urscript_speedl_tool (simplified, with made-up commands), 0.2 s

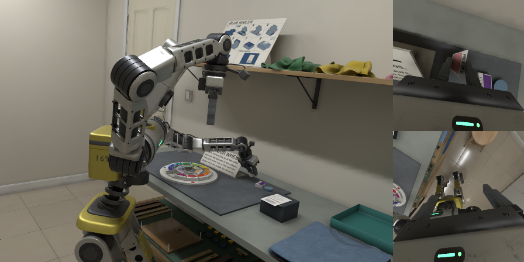R 56 148 926, 0 100 0, -5 0 -100, 110. L 358 541 1650, 45 81 39, 66 0 -75, 32. Base. Camera 598, 2 20 98, 100 -9 0

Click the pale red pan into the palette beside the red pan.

right: speedl(in_tool([0.000, 0.000, 0.000, 0.00, 0.00, 0.00]), a=5)
right: rq_move(0)
left: speedl(in_tool([-0.049, -0.077, -0.140, -0.13, 0.01, 0.18]), a=5)
left: rq_move(255)
set_base([0.000, 0.000, 0.00])
